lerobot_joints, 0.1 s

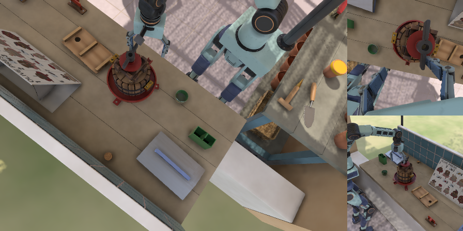R joints 80 40 69 99 141 -69 -35, 444 -257 283, 2 0 -100, 56 -83 1, 113. Torso joints 394. Base. Camera 793 37 1019, -29 -6 -96, -66 73 16
{"j1.pos": 80.4, "j2.pos": 39.8, "j3.pos": 69.3, "j4.pos": 98.7, "j5.pos": 140.7, "j6.pos": -69.1, "j7.pos": -35.3, "grip.pos": 82, "t1.pos": 393.9, "forward.pos": 0.0, "left.pos": 0.0, "turn_left.pos": 0.0}

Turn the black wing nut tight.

{"j1.pos": 79.0, "j2.pos": 37.4, "j3.pos": 70.7, "j4.pos": 102.9, "j5.pos": 142.3, "j6.pos": -67.5, "j7.pos": -30.9, "grip.pos": 81, "t1.pos": 393.9, "forward.pos": 0.1, "left.pos": 0.0, "turn_left.pos": 0.0}
